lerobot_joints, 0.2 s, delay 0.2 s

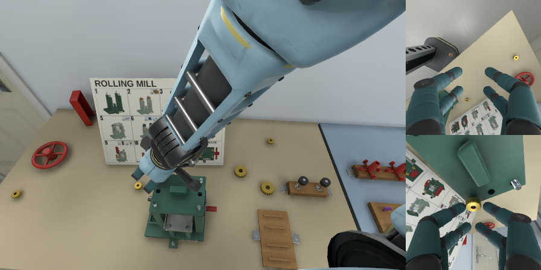R joints 159 -16 -143 127 -72 1 162, 382 29 1055, 34 28 -90, -64 77 0, 26, tips 18 -19 129, 19 23 131, -19 11 127, -19 -11 127. L joints 99 98 -84 126 -82 103 58, 332 401 1130, 0 0 -100, 87 50 0, 35, tips 18 26 131, 19 -25 131, -19 -26 131, -19 26 131. Torso joints 791. Base. Camera 124 -17 1485, 60 -17 -78, -28 -96 0
{"right_j1.pos": 158.9, "right_j2.pos": -16.2, "right_j3.pos": -142.6, "right_j4.pos": 127.0, "right_j5.pos": -72.3, "right_j6.pos": 0.8, "right_j7.pos": 162.4, "right_grip.pos": 23, "right_thumb_x.pos": 18.4, "right_thumb_y.pos": -19.3, "right_thumb_z.pos": 129.2, "right_index_x.pos": 18.6, "right_index_y.pos": 22.9, "right_index_z.pos": 130.5, "right_middle_x.pos": -18.6, "right_middle_y.pos": 10.7, "right_middle_z.pos": 127.0, "right_ring_x.pos": -18.6, "right_ring_y.pos": -11.4, "right_ring_z.pos": 127.4, "left_j1.pos": 99.3, "left_j2.pos": 98.4, "left_j3.pos": -84.3, "left_j4.pos": 125.6, "left_j5.pos": -82.4, "left_j6.pos": 103.1, "left_j7.pos": 57.8, "left_grip.pos": 31, "left_thumb_x.pos": 18.5, "left_thumb_y.pos": 25.8, "left_thumb_z.pos": 130.9, "left_index_x.pos": 18.6, "left_index_y.pos": -25.4, "left_index_z.pos": 130.9, "left_middle_x.pos": -18.6, "left_middle_y.pos": -25.6, "left_middle_z.pos": 131.2, "left_ring_x.pos": -18.6, "left_ring_y.pos": 25.6, "left_ring_z.pos": 131.1, "t1.pos": 790.9, "forward.pos": 0.0, "left.pos": 0.0, "turn_left.pos": 0.0}

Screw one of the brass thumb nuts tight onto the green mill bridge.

{"right_j1.pos": 122.6, "right_j2.pos": 23.7, "right_j3.pos": -124.1, "right_j4.pos": 119.7, "right_j5.pos": -67.7, "right_j6.pos": 34.2, "right_j7.pos": 83.1, "right_grip.pos": 26, "right_thumb_x.pos": 18.4, "right_thumb_y.pos": -22.7, "right_thumb_z.pos": 130.6, "right_index_x.pos": 18.6, "right_index_y.pos": 22.4, "right_index_z.pos": 131.4, "right_middle_x.pos": -18.6, "right_middle_y.pos": 20.7, "right_middle_z.pos": 130.0, "right_ring_x.pos": -18.6, "right_ring_y.pos": -20.4, "right_ring_z.pos": 130.4, "left_j1.pos": 99.3, "left_j2.pos": 98.5, "left_j3.pos": -84.3, "left_j4.pos": 125.6, "left_j5.pos": -82.4, "left_j6.pos": 103.0, "left_j7.pos": 57.7, "left_grip.pos": 32, "left_thumb_x.pos": 19.1, "left_thumb_y.pos": 26.5, "left_thumb_z.pos": 130.9, "left_index_x.pos": 18.6, "left_index_y.pos": -25.7, "left_index_z.pos": 130.6, "left_middle_x.pos": -18.6, "left_middle_y.pos": -26.5, "left_middle_z.pos": 131.1, "left_ring_x.pos": -18.6, "left_ring_y.pos": 26.7, "left_ring_z.pos": 130.9, "t1.pos": 791.4, "forward.pos": 0.0, "left.pos": 0.0, "turn_left.pos": 0.0}
